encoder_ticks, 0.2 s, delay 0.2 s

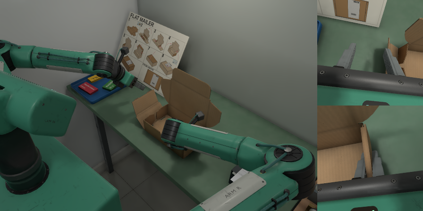R joints 95 21 -111 111 -134 78 -73, 614 -39 26, 66 -6 -75, -10 -100 -1, 9. L joints 107 63 -108 119 60 -58 60, 633 295 137, 66 -8 -75, -11 -99 1, 58. Torso joints 517. Base. Camera -17 -411 826, 57 51 -65, 65 -76 -3
3133,2290,789,3310,518,2939,1215,9,3270,2764,817,3399,2734,1385,2735,58,517,0,0,2048

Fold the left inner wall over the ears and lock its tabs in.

3127,2289,781,3306,503,2938,1221,7,3237,2743,793,3411,2672,1404,2810,30,516,0,0,2048
